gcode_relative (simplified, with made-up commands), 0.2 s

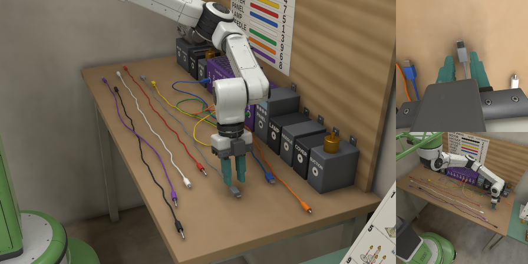R 557 -461 886, 0 -19 -98, -100 -1 0, 27. Base. Camera 121 -1336 1553, 32 82 -48, 93 -37 -2

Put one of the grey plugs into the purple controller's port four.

G91 G1 X-1.1 Y4.1 Z-18.3
